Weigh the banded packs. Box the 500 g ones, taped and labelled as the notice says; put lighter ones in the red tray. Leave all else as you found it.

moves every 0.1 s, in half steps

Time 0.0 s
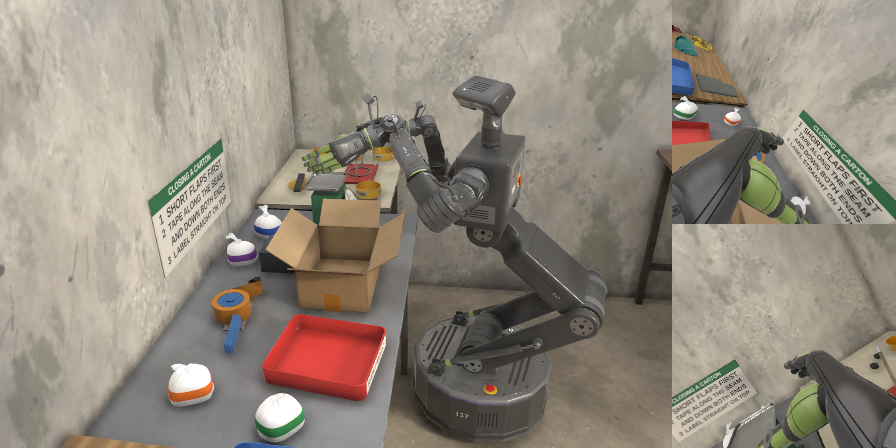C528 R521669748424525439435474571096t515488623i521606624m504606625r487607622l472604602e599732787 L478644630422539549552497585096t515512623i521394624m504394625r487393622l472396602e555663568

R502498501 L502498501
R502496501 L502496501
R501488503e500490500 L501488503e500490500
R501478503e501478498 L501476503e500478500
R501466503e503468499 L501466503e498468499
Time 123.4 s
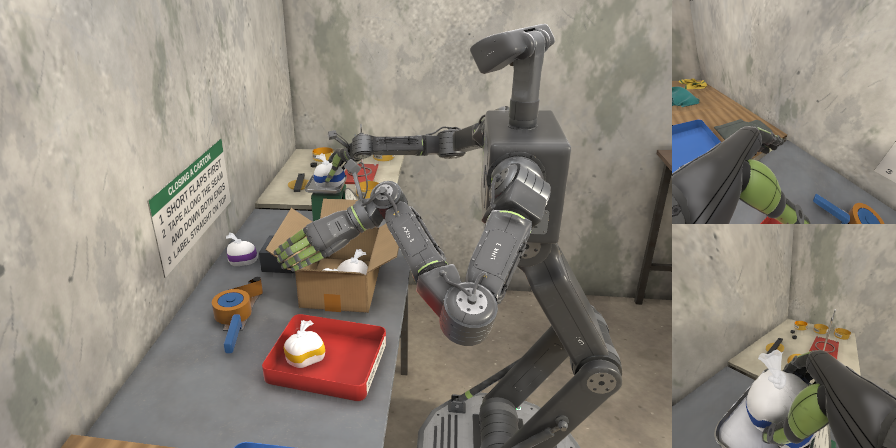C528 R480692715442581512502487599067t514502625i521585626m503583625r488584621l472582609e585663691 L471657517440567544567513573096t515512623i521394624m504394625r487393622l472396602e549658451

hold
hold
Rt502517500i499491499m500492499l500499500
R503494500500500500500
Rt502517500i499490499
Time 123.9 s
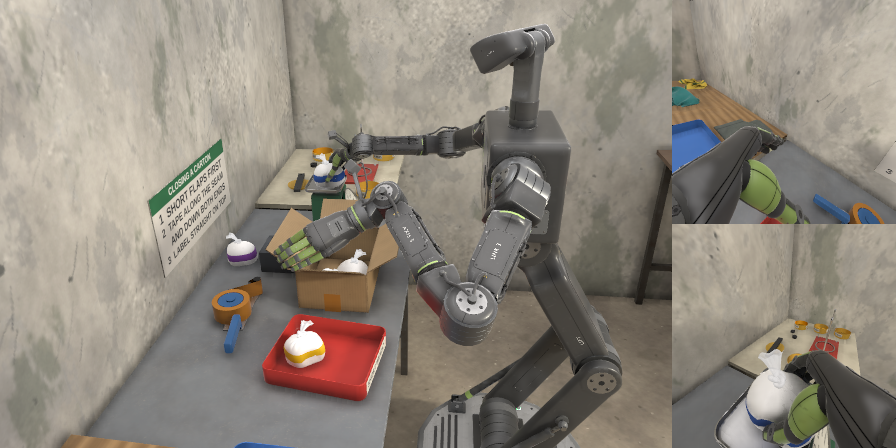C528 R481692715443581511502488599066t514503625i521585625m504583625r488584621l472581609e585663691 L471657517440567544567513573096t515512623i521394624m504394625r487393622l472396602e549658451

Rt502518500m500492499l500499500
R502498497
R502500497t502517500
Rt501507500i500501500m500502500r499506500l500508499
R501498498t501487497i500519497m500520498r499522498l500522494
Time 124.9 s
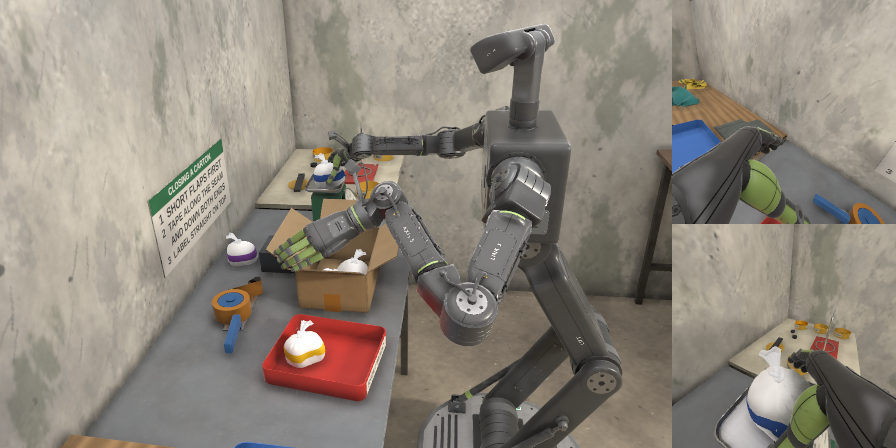C528 R480692715443581511502488599096t514477617i521618617m504617619r487617615l472613596e585663691 L471657517440567544567513573096t515512623i521394624m504394625r487393622l472396602e549658451

Ri500499500l500501499
Ri500499500
hold
hold
Rt500510505i500490507m500487506r500488506l500484510
Rt500513506i500489507
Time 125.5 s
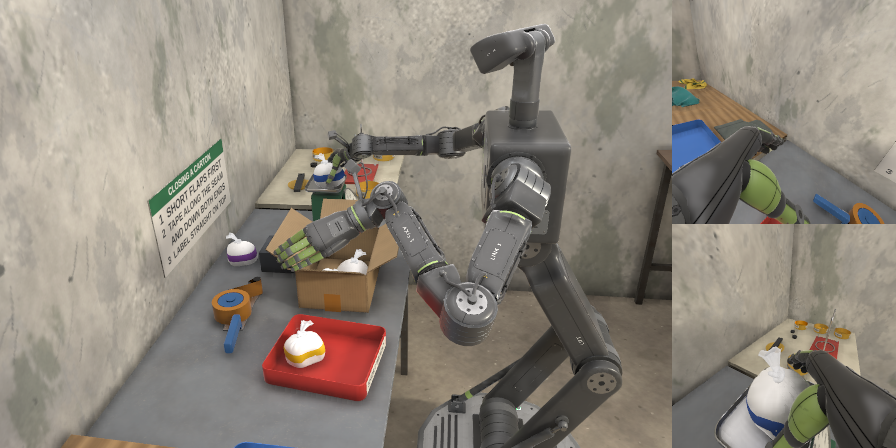C528 R480692715443581511502488599096t514481620i521613621m504611622r487612618l472604602e585663691 L471657517440567544567513573096t515512623i521394624m504394625r487393622l472396602e549658451

Rt500515506i500486507m500488505r500488505l500486508
Rt501515503i500485503m500489501r500490502l500490504
Ri500489501m500487500r500486501l500488502
Ri500488500m500488500r500487500l500489501
Rt500505500i500489500m500487501r500488500l500497500
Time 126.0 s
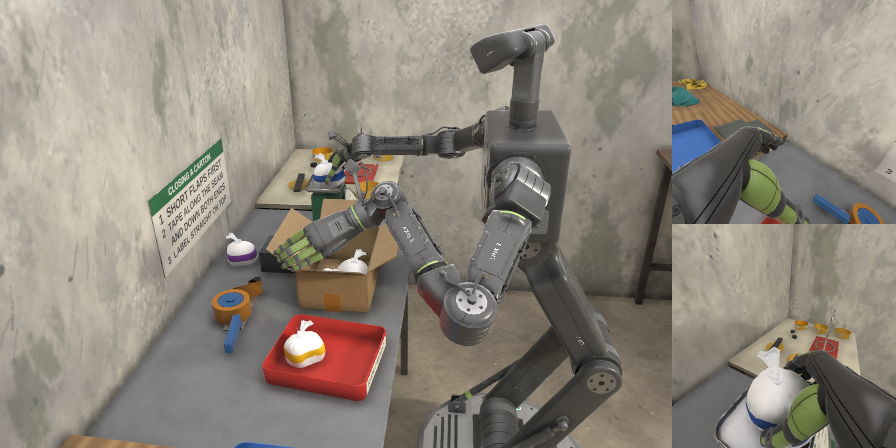C528 R480692715443581511502488599079t515498624i521593625m504592625r487592622l473582609e585663691 L471657517440567544567513573096t515512623i521394624m504394625r487393622l472396602e549658451

Rt500512500i500488500m500488500r500488500l500498500
Ri500488500m500488500r500488500
Rt499500500i500501500m500495500r500495500
Rt500505500i500498500m500499499l500501500
Rt500515501i500493500m500497499r500498500
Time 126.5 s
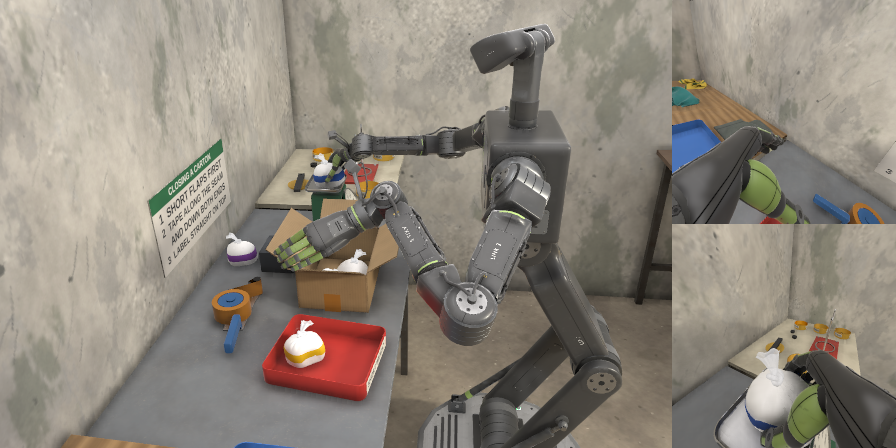C528 R480692715443581511502488599074t515499624i521590625m504586626r487584622l473582610e585663691 L471657517440567544567513573096t515512623i521394624m504394625r487393622l472396602e549658451

Rt501524500i500488500m500493499
Rt501525500i500487500
Rt501523499
Rt501522499i500487500m500493499l500499500
hold
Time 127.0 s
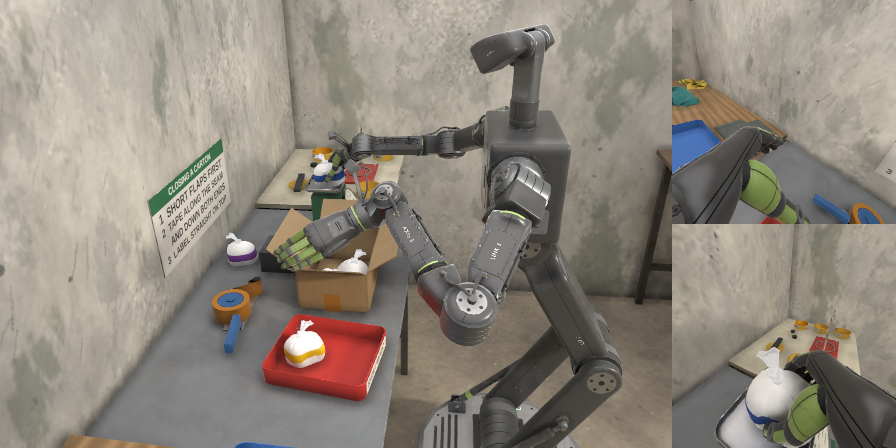C528 R480692715443581511502488599065t515506625i521588625m504584625r487584622l473582610e585663691 L471657517440567544567513573096t515512623i521394624m504394625r487393622l472396602e549658451

Rt501521499i500487500m500493499l500498500
Rm500493499
hold
Rt501521498i499487499
hold
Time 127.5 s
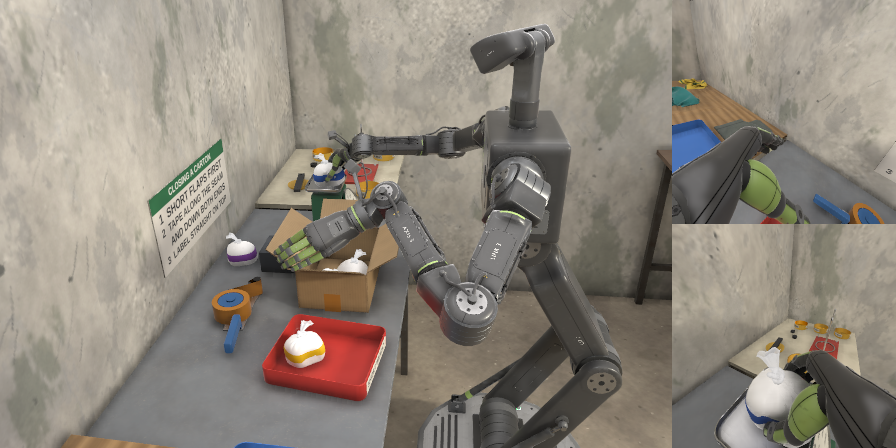C528 R480692715443581511502488599063t515507625i521587625m504584625r487583622l473581610e585663691 L471657517440567544567513573096t515512623i521394624m504394625r487393622l472396602e549658451

Rm500493499
Rt501521498i500487499m500492499l500499500
hold
R504482488t501521498i500487499l500498500
R507462472m500492499
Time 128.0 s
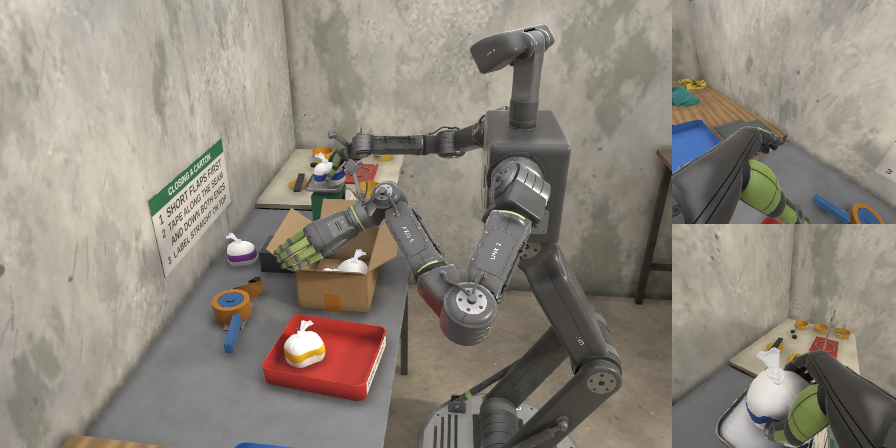C528 R481690713443581511502488599061t514508624i521585625m504583625r487583622l473579610e585663691 L471657517440567544567513573096t515512623i521394624m504394625r487393622l472396602e549658451

R507454455501490498500t502521498i500487499
R511452440504478495500 L502498497
R515460436505468494500
R514472440505464494500
R510480445505464491500t502522498m500492499r500497499
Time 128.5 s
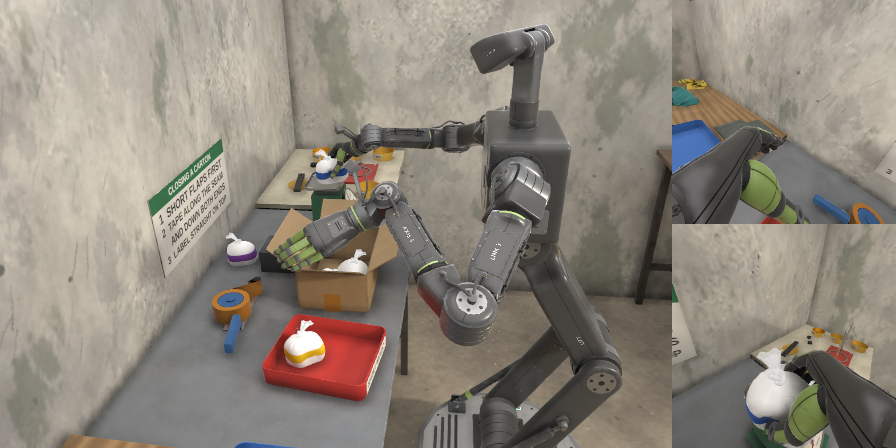C528 R484682698446584501477484596061t514508624i521585625m504582625r487583622l473579610e589659694 L471657517440567544567513573096t515512623i521394624m504394625r487393622l472396602e549658451

R511484447505464491500
R510486449505464491500e516478512
R510488452505464491500e513478510
R509488453505464491500e509482507
R509490456505464491500
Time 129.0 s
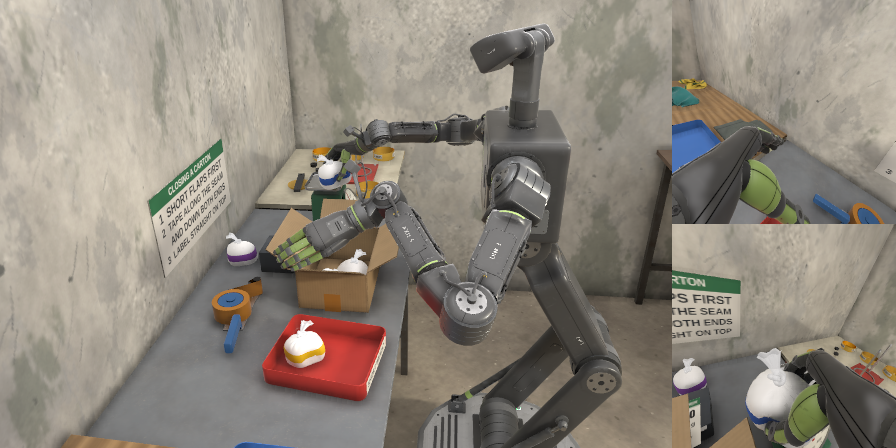C528 R486680684455589488445483582060t514508624i521584625m504582625r487582621l473579610e593654697 L471657517440567544567513573096t515512623i521394624m504394625r487393622l472396602e549658451

R509492456505464491500i500488500
R508494458503464490500
R505496458503464490500
R505496461505464491500i500488499
R507500459505464491500
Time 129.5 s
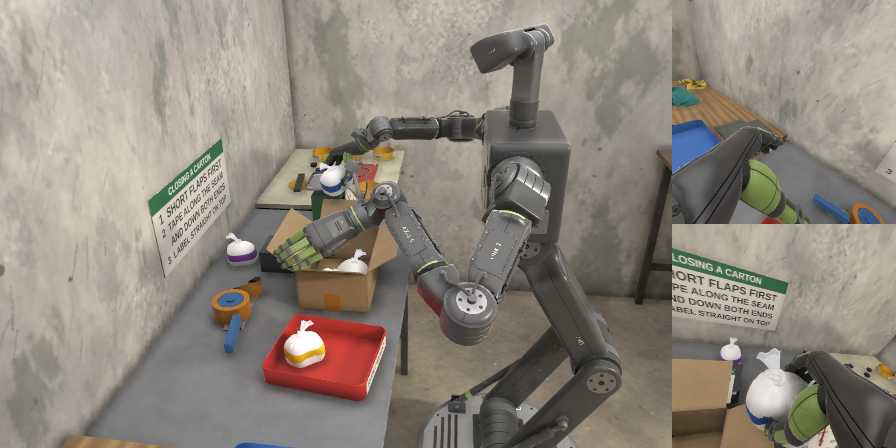C528 R487680674468592480422486561060t514508624i521584626m504582625r487582621l473579610e594652698 L471657517440567544567513573096t515512623i521394624m504394625r487393622l472396602e549658451

R507502462505466491500
R506502464505466491500
R506502464505464491500
R506504464504464488500
R506504464504464488500
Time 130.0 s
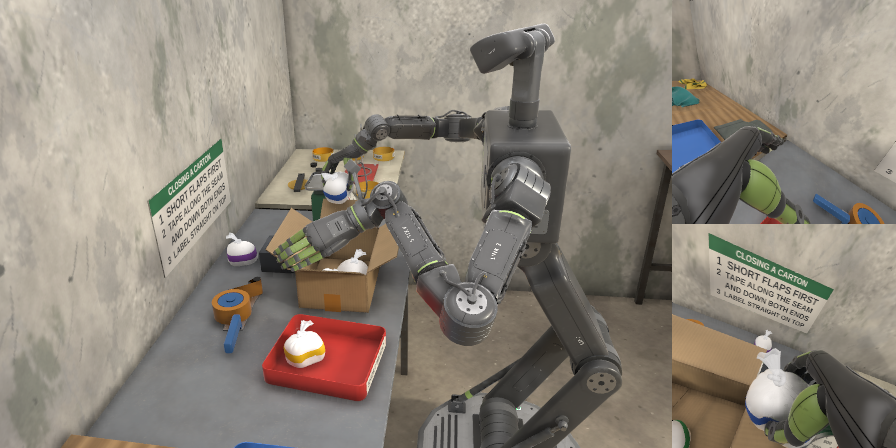C528 R489683663486596476404493528060t514508624i521583625m504582625r487582621l473579610e591651697 L471657517440567544567513573096t515512623i521394624m504394625r487393622l472396602e549658451

R506504464505464491500
R506504467505466491500
R506506467506466489500
R506506467504464488500
R506506467503464490500
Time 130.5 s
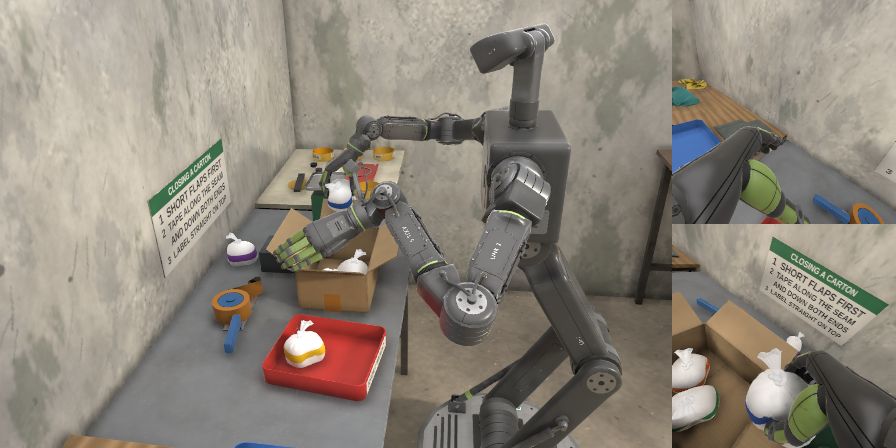C528 R491686655502598478400501498060t514508624i521584625m504582625r487582621l473579610e585653695 L471657517440567544567513573096t515512623i521394624m504394625r487393622l472396602e549658451

R506508467505466491500
R504510465506466489500l500499500
R504510465504464488500
R504510465504464488500
R507514465506466489500
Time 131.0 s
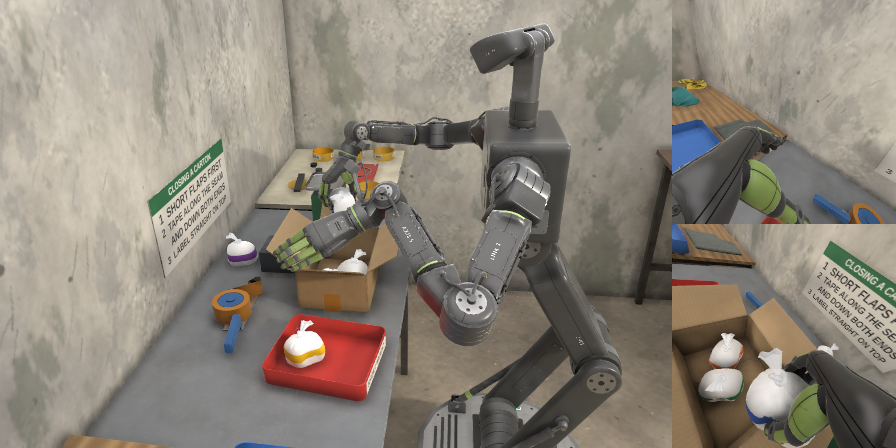C528 R493690645519597487408513462060t514508624i521584625m504582625r487582621l473578610e575655691 L471657517440567544567513573096t515512623i521394624m504394625r487393622l472396602e549658451

R507516465505466491500
R507518465506464489500e462502478
R507520462504464488500e459502475
R507522462504466488500i499488499
R510534462506466489500
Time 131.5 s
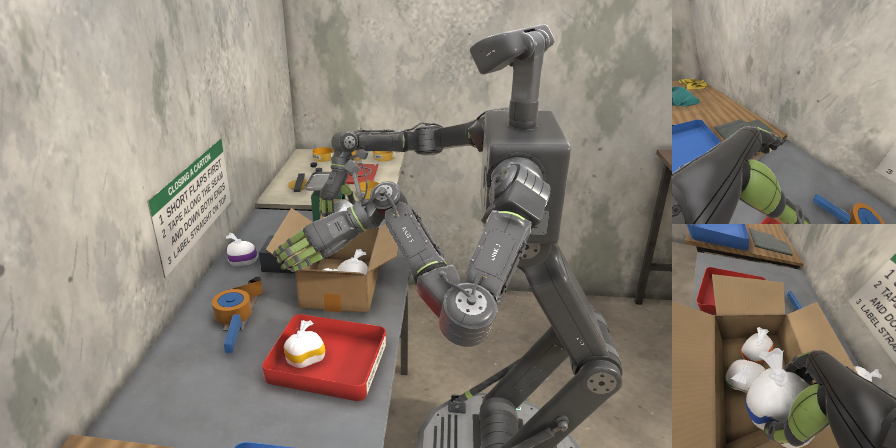C528 R494696637531595498425523438060t514508624i521583625m504582625r487582621l473578610e565656684 L471657517440567544567513573096t515512623i521394624m504394625r487393622l472396602e549658451

R509546459505468491500
R511568470503478492500
R510588485
R508594503m500492499
R502584514
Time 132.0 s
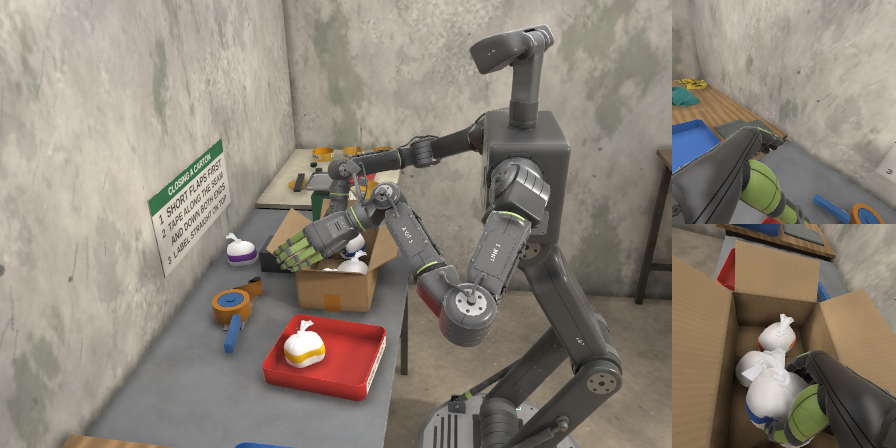C528 R496716631535593506438528427059t515508624i521583625m504582625r487582621l473578610e562664678 L470657517440567544567513573096t515512623i521394624m504394625r487393622l472396602e549658451

R498570519
R499564514t502522498
R500554510l500499500
R503544505t503523498i500489500m500493499
R507530498r501497500
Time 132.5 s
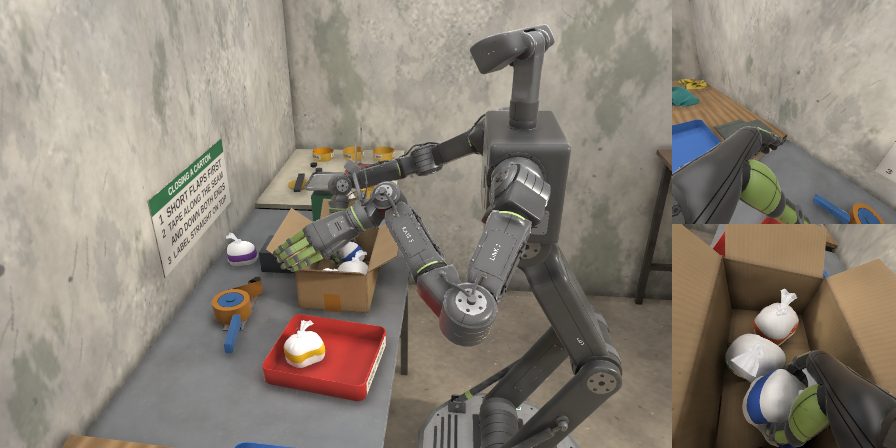C528 R494731635535594504437527427056t513508624i521579625m504578625r487581621l472577610e562670675 L470657517440567544567513573096t515512623i521394624m504394625r487393622l472396602e549658452

Rt503524497m500494498l500499500
Ri500491499m500494499l500499500
Ri500490499r500498500l500498500
Rt503524497r500498500
Ri500490499m500493499r500498500
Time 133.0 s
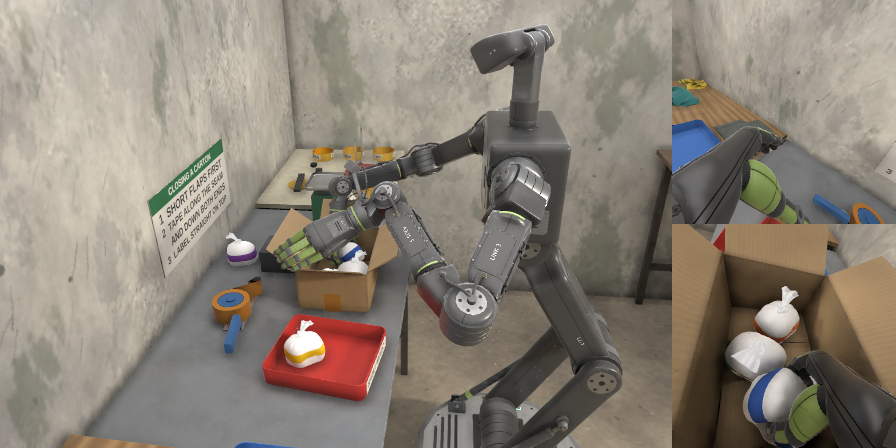C528 R494732635534594505437527427053t513509624i521578625m504577625r488578621l472575610e563670674 L471657517440567544567513573096t515512623i521394624m504394625r487393622l472396602e549658452

R509508495t503523498i500491499m500494499r500499500
R508506493t503511501i500502501m500504501r500507502l500508499
R507504495t502490501i500516501m500520501r500518501l500518497
Rt502479498i500528498m501524501r500529499l499527493
R507504495t502480497i501525497m501524499r500522498l501519494
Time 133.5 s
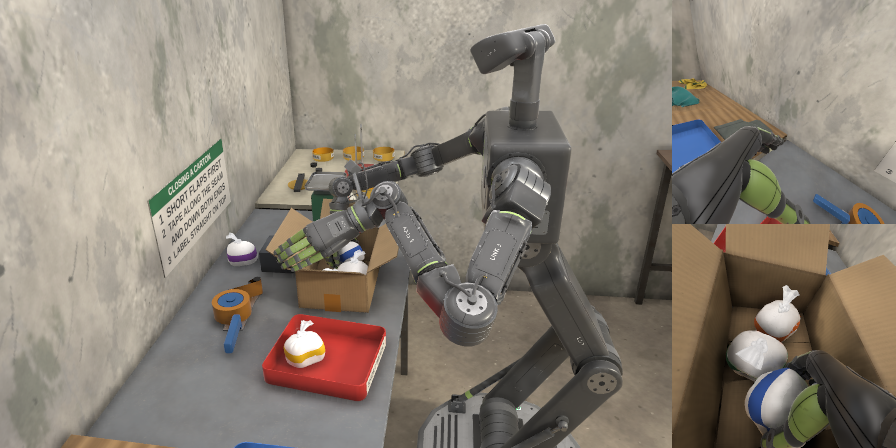C528 R495732635535594505437527427089t513492623i520595626m504598626r488601622l472598605e563670674 L471657517440567544567513573096t515512623i521394624m504394625r487393622l472396602e549658452

Rt503485497i501522495m500515498r500513498l501511495
Rt502491497i501518494m500507498l500506497
Rt501499500i501514494
Rt500504501i500511495
Rt499505502
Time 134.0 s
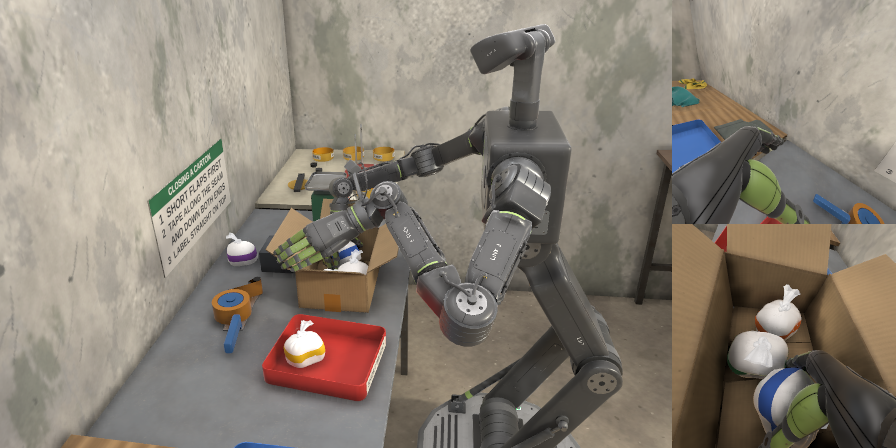C528 R495733635535594505437527427096t516483621i521610622m504608624r488608621l472607601e563670674 L471657517440567544567513573096t515512623i521394624m504394625r487393622l472396602e549658451

hold
Ri500506497
Ri500501500
Rt500501500i500493503
Ri500492504
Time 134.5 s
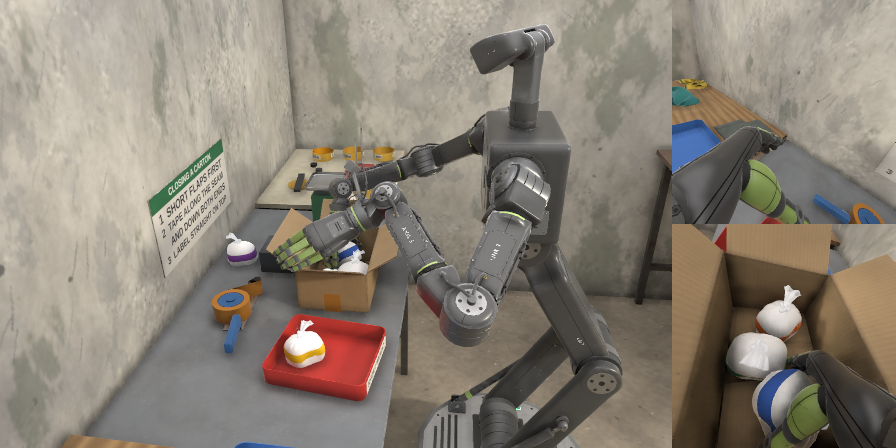C528 R495733634535594505437527427096t515486622i521612622m504608624r488608621l472606601e563670674 L471657517440567544567513573096t515512623i521394624m504394625r487393622l472396602e549658451

Rt500502500i500494503
Ri501496501
Ri501496501
Ri501496501
R504488498t500499500i501498500
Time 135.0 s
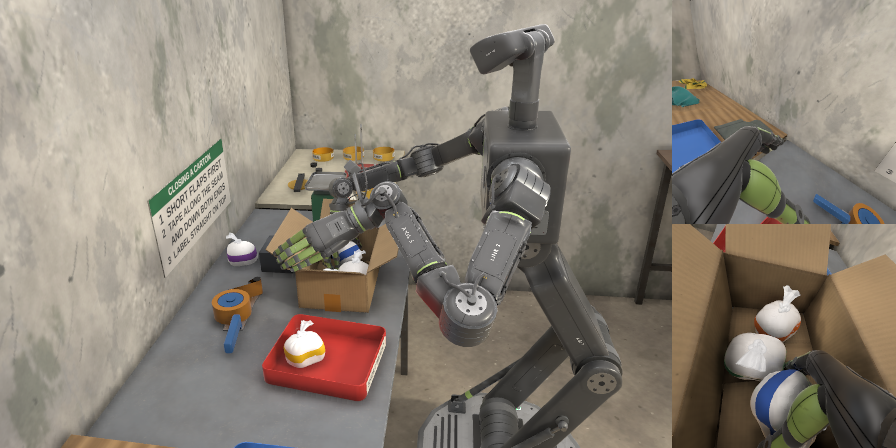C528 R495732634535594505437527428096t515487622i520604625m504608624r488608621l472606601e563670674 L470657517440567544567513573096t515512623i521394624m504394625r487393622l472396602e549658451

R506458492i501500499e499480512
R508426483i501503498
R513404474i501506497
R515396471499504502500
R510398477496512505500
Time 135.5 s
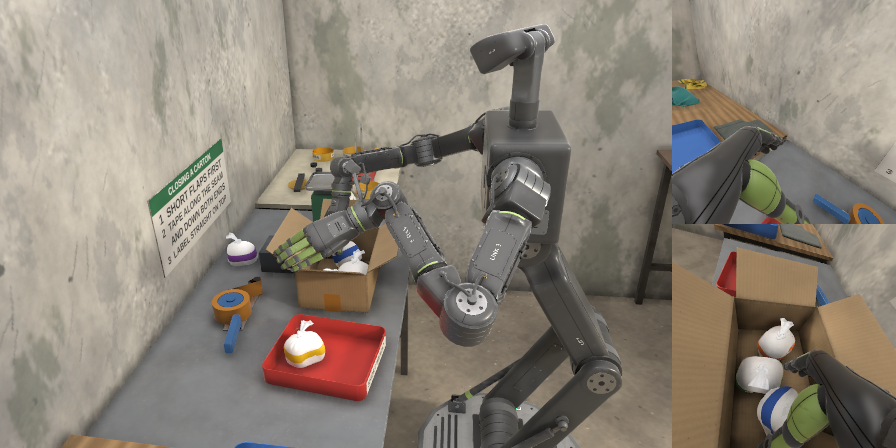C528 R497711629534594505435527429096t515486622i521604625m504608624r488608621l472606601e563664679 L471657517440567544567513573096t515512623i521394624m504394625r487393622l472396602e549658451

R505410491492522507500
R500424503490530510500
R497436510489534511500
R498446516489534511500
R496452518489534511500
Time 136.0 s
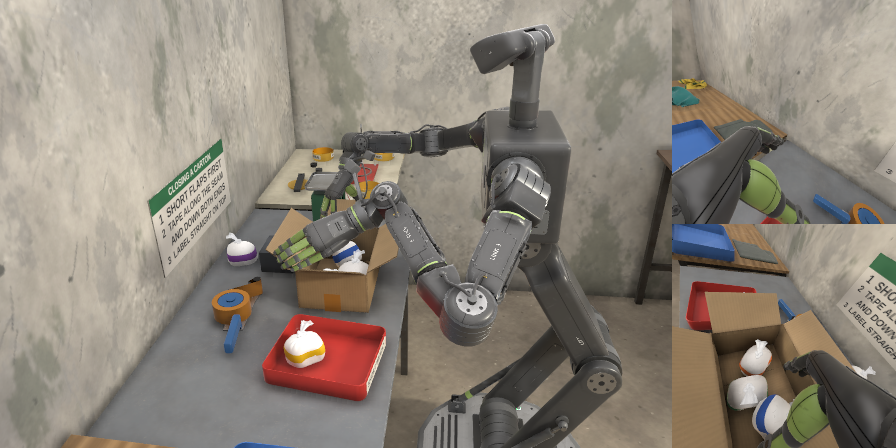C528 R497694630525596489417515446096t515486622i521604625m504608624r488608621l472606601e569659686 L471657517440567544567513573096t515512623i521394624m504394625r487393622l472396602e549658451

R495456516490534510500e528484522
R493460515490534510500
R495464516490534513500
R494468518490536513500
R494468518489536511500
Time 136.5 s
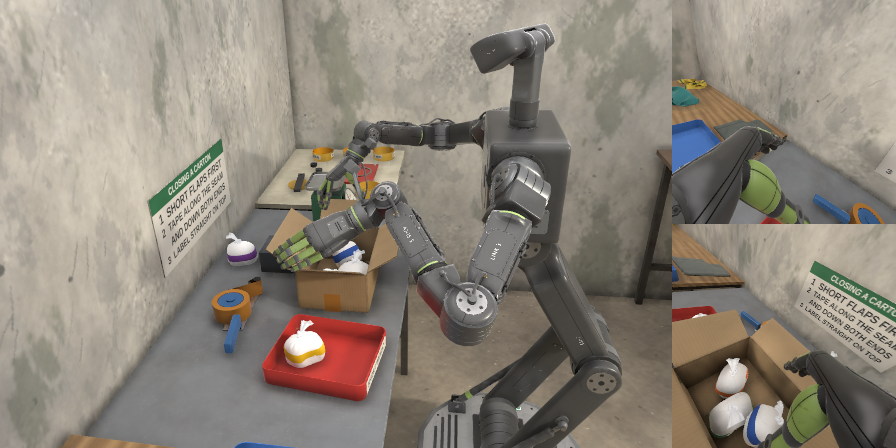C528 R494683634506596473402501479096t515486622i521604625m504608624r488608621l472606601e578656691 L471657517440567544567513573096t515512623i521394624m504394625r487393622l472396602e549658451

R494470518489534511500
R494472518490534510500
R492474517490534510500
R492476517489534511500
R495478516489534511500
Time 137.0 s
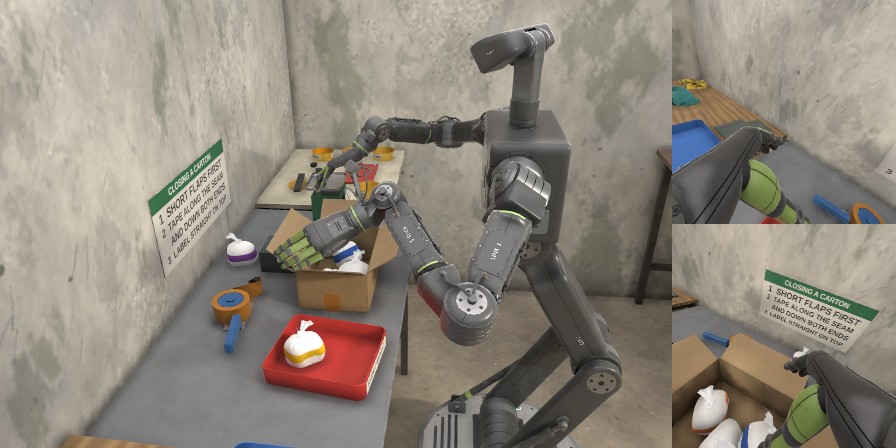C528 R490677639487592464401490511096t515486622i521604625m504608624r488608621l472606601e584655694 L471657517440567544567513573096t515512623i521394624m504394625r487393622l472396602e549658451

R495476516490534513500
R495478516489534511500
R493480515489534511500
R493482515490534510500
R494480518489534511500
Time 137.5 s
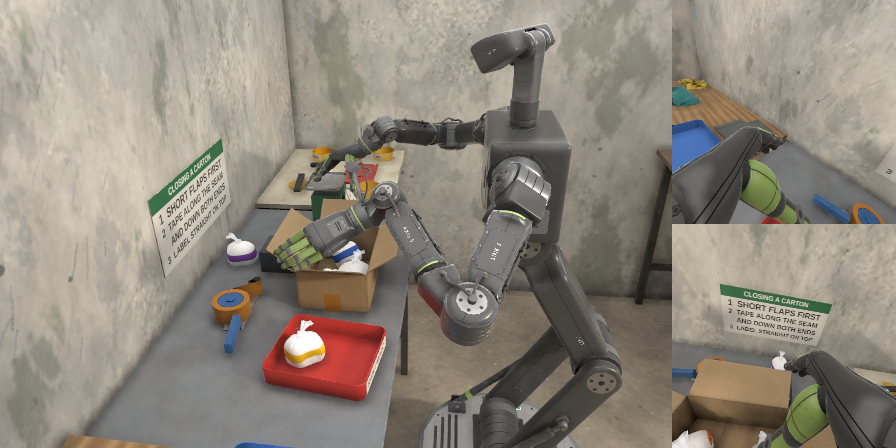C528 R487671643465586462412483544096t515486622i521604625m504608624r488608621l472606601e586657694 L471657517440567544567513573096t515512623i521394624m504394625r487393622l472396602e549658451

R495480519489534511500
R497482520489536511500e495508496
R495482522489536511500
R496482525490534510500
R497482526489534511500
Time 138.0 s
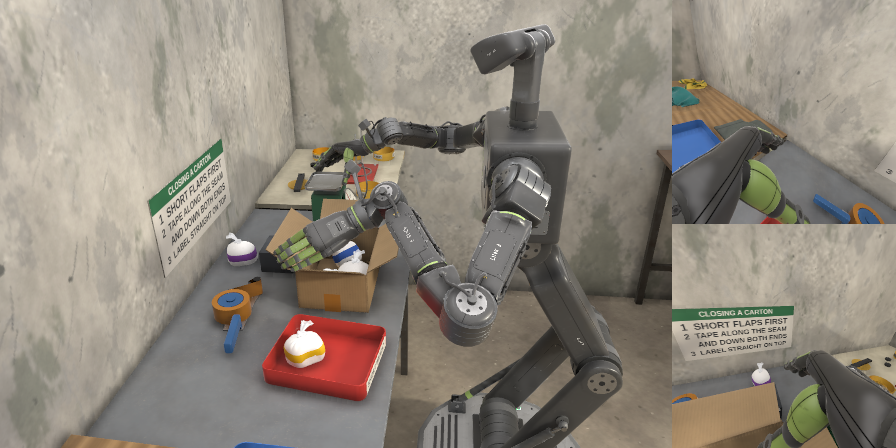C528 R485666650445578468432482571096t515486622i521604625m504608624r488608621l472606601e586660693 L471657517440567544567513573096t515512623i521394624m504394625r487393622l472396602e548659452

R498482529489534511500
R500480533489534511500
R500480538487534510500
R508480542488532509500
R521476547491526508500
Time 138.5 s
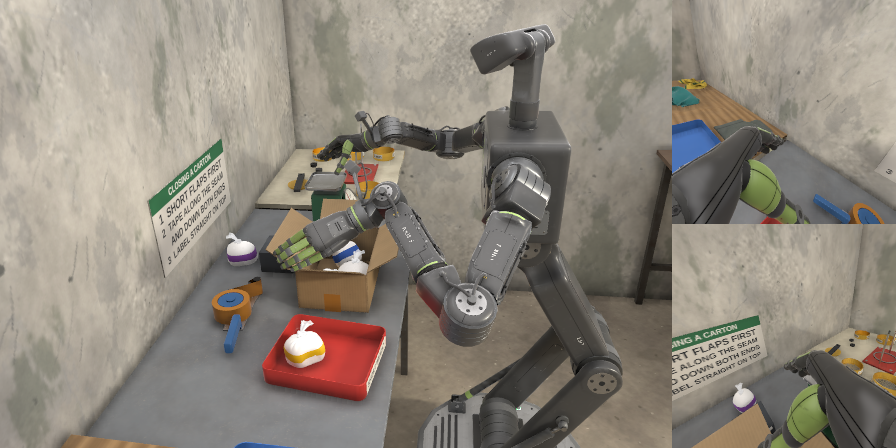C528 R485661660430569479459486590096t515486622i521604625m504608624r488608621l472606601e584663691 L470657517440567544567513573096t515512623i521394624m504394625r487393622l472396602e549658452

R538474542495518506500
R557476525e547470524
R565482505e550468524
R557490492500500500500e539476518
R540496488
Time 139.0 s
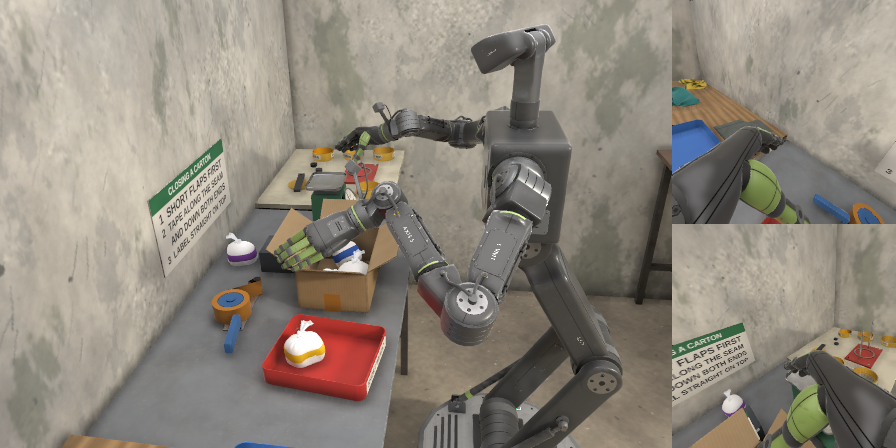C528 R499657664428567482465487593096t515486622i521604625m504608624r488608621l472606601e595657696 L471657517440567544567513573096t515512623i521394624m504394625r487393622l472396602e549658451

R519496492
hold
hold
hold
Li500499500
Lt500505498i500493497m500497498r500499500
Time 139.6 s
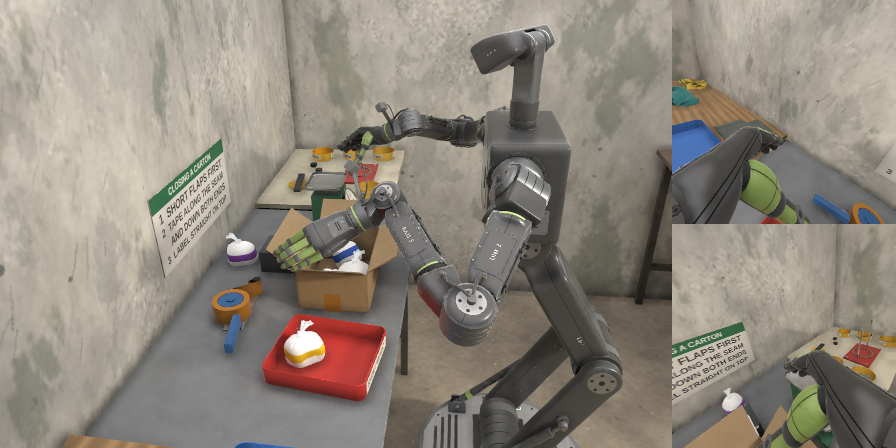C528 R500657664428567482465487593096t515486622i521604625m504608624r488608621l472606601e597656697 L471657517440567544567513573096t515512623i521394624m504394625r487393622l472396602e548659452

R503498500 Lt500513493i500485492m500489494r500493496l500497498
Lt501519488i500480487m500483489r500487492l499491494
Lt500519487i500481486m500483488r500484489l498483486
Lt498512489i500489490r500484488l498482484
Lt499506494i500494493m500492493
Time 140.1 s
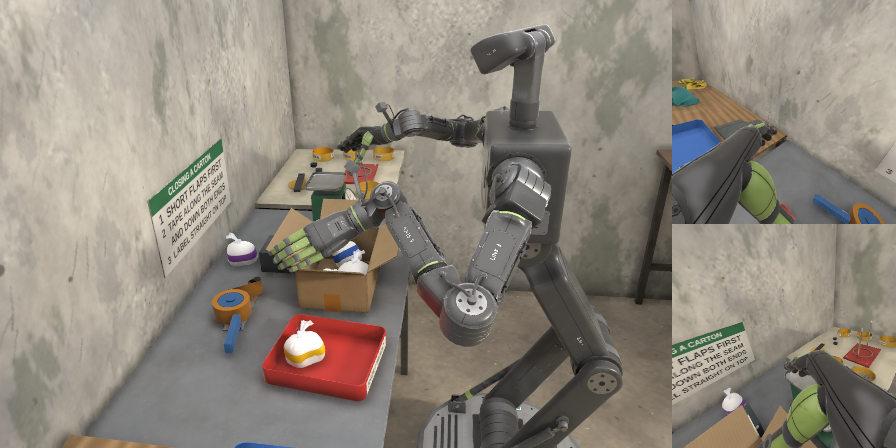C528 R500657664428567482465487593096t515486622i521604625m504608624r488608621l472606601e597656697 L471657517440567544567513573096t515534609i521372610m504375612r487376611l470380590e549659452

Lt500502497m500495496r500493494
Ll499497497
B500499499
B502497493
B505494485
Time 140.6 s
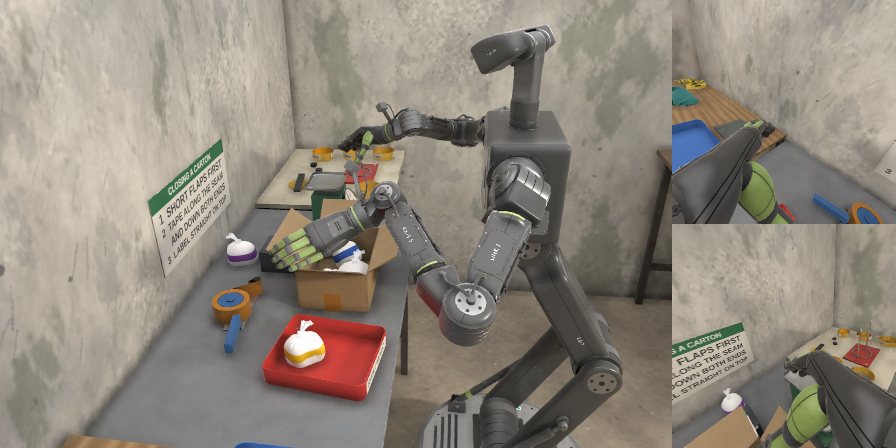C528 R500657664428567483466487593096t515486622i521604625m504608624r488608621l472606601e597656697 L470657518440567544568513572096t515536606i521370607m504370608r487369605l469375584e548659453

B508490475
B511486466
B513482457
B515479450
B517476443
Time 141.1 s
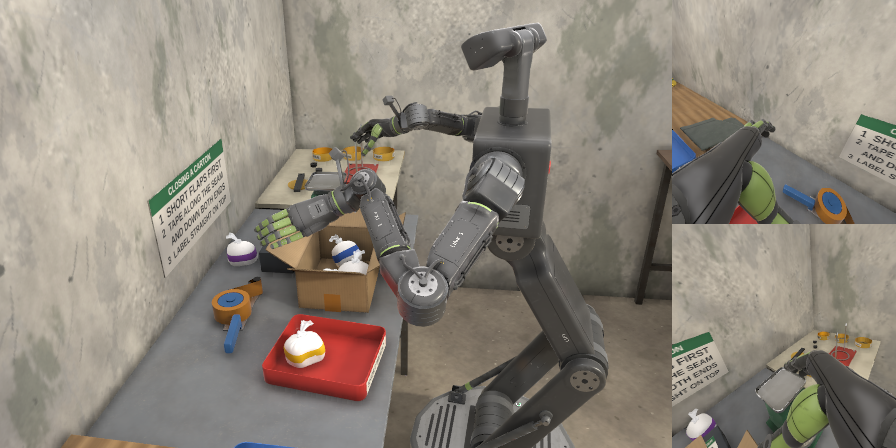C528 R510657688426567493479487597096t515486622i521604625m504608624r488608621l472606601e611656707 L460657547447567552577513562096t515536606i521370607m504370608r487369605l469375583e528659471

B519473437
B520470431
B521468426
B522467423
B523466420
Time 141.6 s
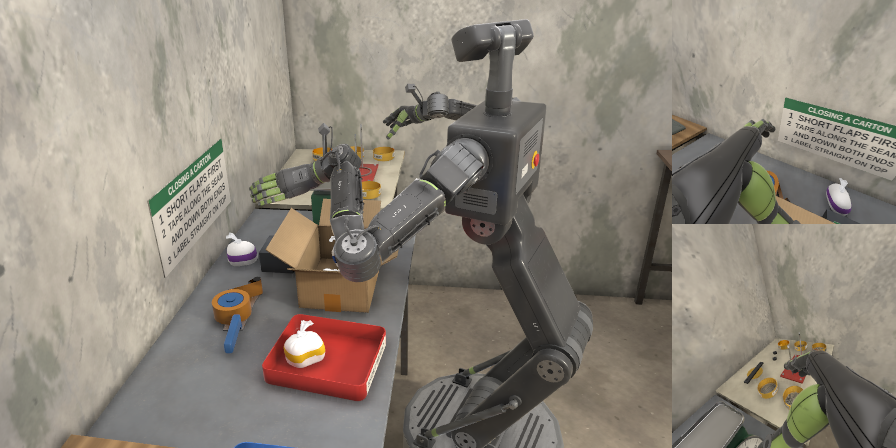C528 R539657727427567512505487599096t515486622i521605625m504608624r488608621l472606601e641656719 L454657605462567564591513540096t515536606i521370607m504370608r487369605l469375583e499659513

B523465419
B523465418
B523465419
B523466421
B522467423
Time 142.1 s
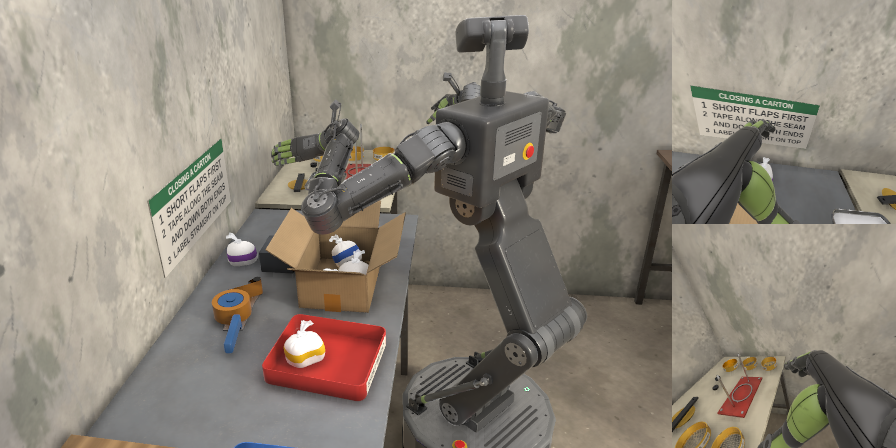C528 R583657762434567534534487593096t515486622i521605625m504608624r488608621l472606601e679656723 L465657670483567572599513511096t515536606i521370607m504370608r487369605l469375583e481658570

B521469426
B520471431
B519474437
Ri500503499 B517476444
B514479451
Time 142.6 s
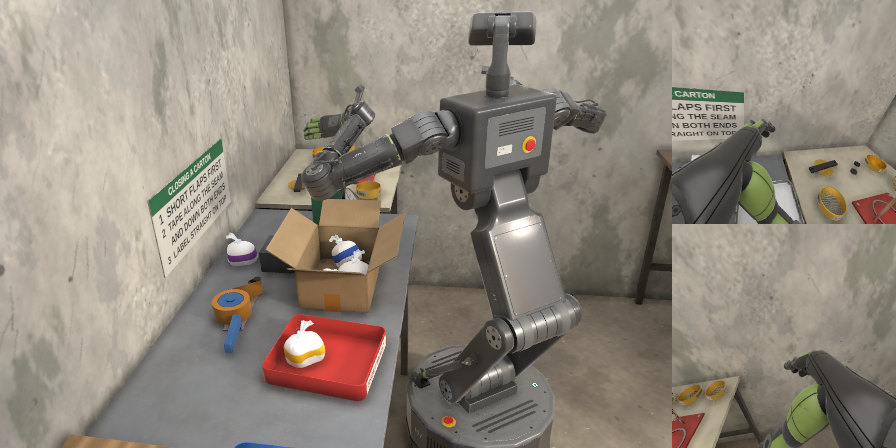C528 R627657779444567549556487582096t515486622i521605624m504608624r488608621l472606601e709656718 L490657720502567574598513486096t515536606i521370607m504370608r487369605l469375583e479658618

B512483459
B510487467
B508490476
B505494485
hold
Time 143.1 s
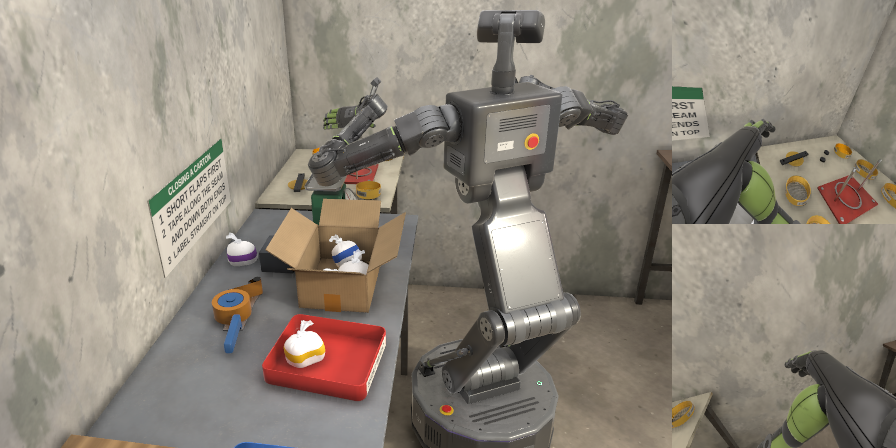C528 R647657783450567555565487575096t515486622i521608624m504608624r488608621l472606601e722656713 L504657740510567573596513475096t515536606i521370607m504370608r487369605l469375583e483658640

hold
hold
hold
hold
hold
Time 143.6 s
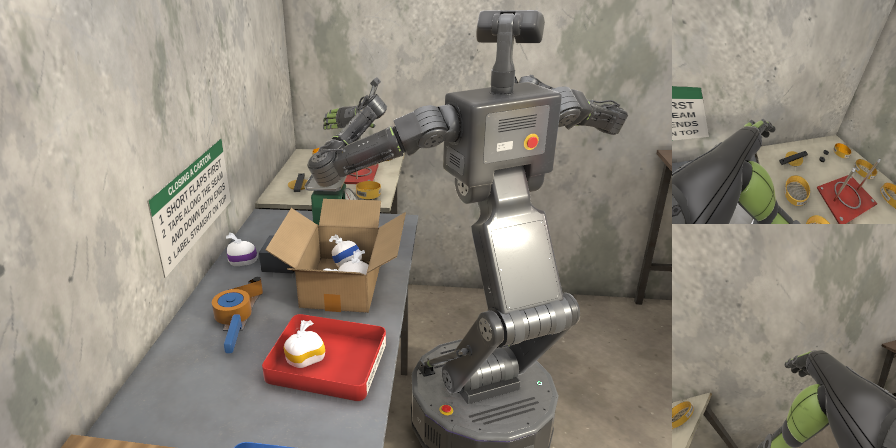C528 R647657783450567555565487575096t515486622i521608624m504608624r488608621l472606601e722656713 L504657740510567574596513475096t515536606i521370607m504370608r487369605l469375583e483659640

E506500
E521501
E545502
E572503
E600505
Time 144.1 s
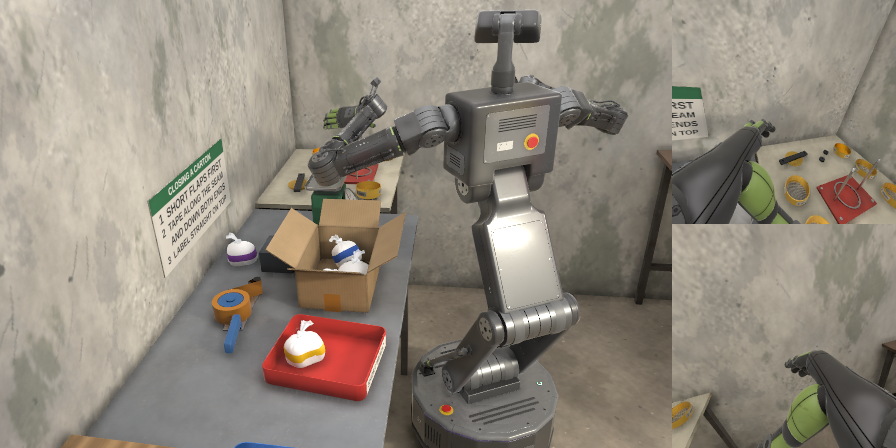C528 R647657783450567555565487575096t515486622i521608624m504608624r488608621l472606601e722656713 L504657740510567574596513475096t515536606i521370607m504370608r487369605l469375583e483659640

E624506
E645507
E660508
E669508
E673508
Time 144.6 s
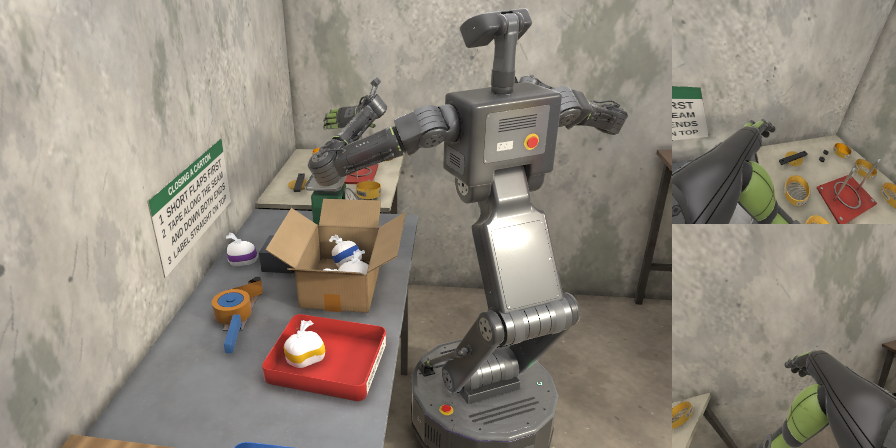C528 R647657783450567555565487575096t515486622i521608624m504608624r488608621l472606601e722656713 L504657740510567574596513475096t515536606i521370607m504370608r487369605l469375583e483659640

E670508
E662508
E648507
E629506
E605505
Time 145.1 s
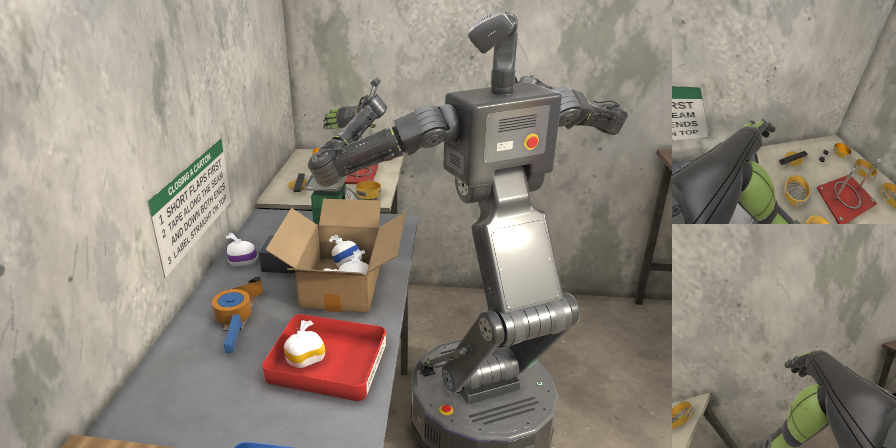C528 R647657783450567555565487575096t515486622i521608624m504608624r488608621l472606601e722656713 L504657740510567574596513475096t515536606i521370607m504370608r487369605l469375583e483659640

E577504
E547502
hold
hold
hold
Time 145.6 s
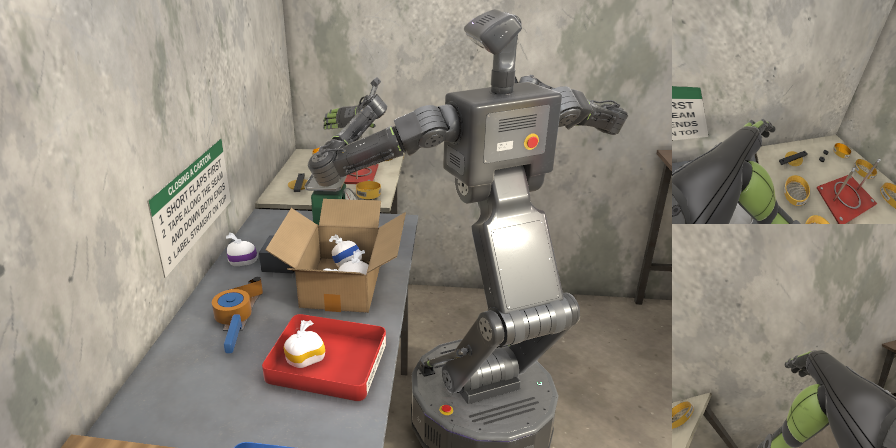C528 R647657783450567555565487575096t515486622i521608624m504608624r488608621l472606601e722656713 L504657740510567574596513475096t515536606i521370607m504370608r487369605l469375583e483659640

hold
hold
hold
L473502490t500497503i500504503m500504503r500504503l501502503
L443508484t500490509i500512510m500512510r500513510l503509510
L417508484t500488510m500512510
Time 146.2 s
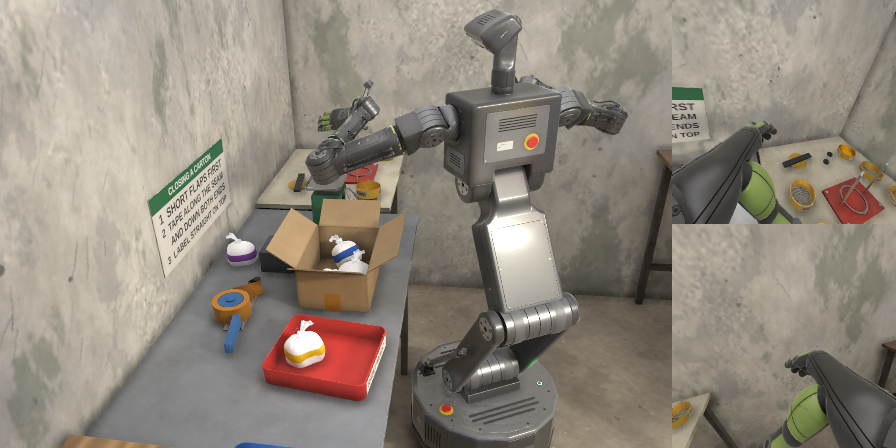C528 R647657783450567555565487575096t515486622i521608624m504608624r488608621l472606601e722656713 L496658738511567573596513475096t515531612i521377613m504377615r487377611l471380590e481655634

L405506487t500490508i500511509m500512509r500512509l502511510
L399504479500494500500t500493504i500505504m500506504r500504503l500505504
L404504467498486498500t500495502i500506503m500505502r500504503l500505504
L413502452496480498500t500496502m500502501e503356450
L422502438496474498500t500501500i500504502m500502501
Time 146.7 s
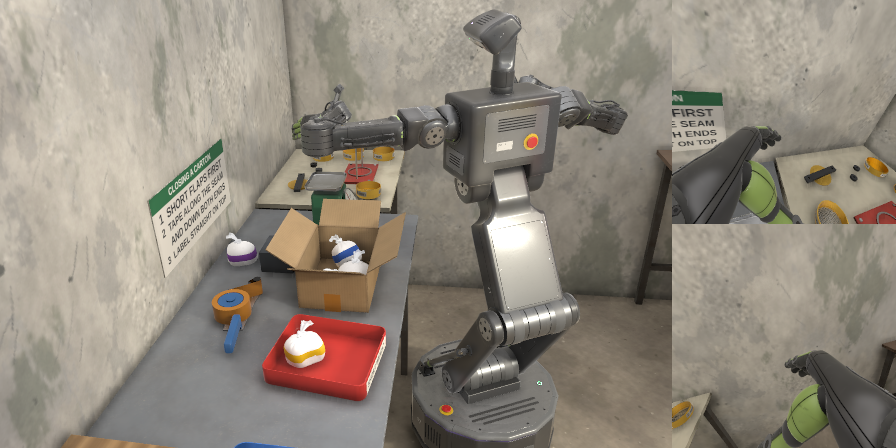C528 R647657783450567555565487575096t515486622i521608624m504608624r488608621l472606601e722656713 L470661730504568573598511485096t515520619i521387620m504386621r487386617l472389597e480628617

L425502429494468498500t500493502i500509504m500505502
L427506429494464496500t500503498i500500501m500500501
L432510433494464496500t500493502i500502501m500502500
L438516436492464495500t500502500i500495498m500498499
L444516438492464495500e508478497
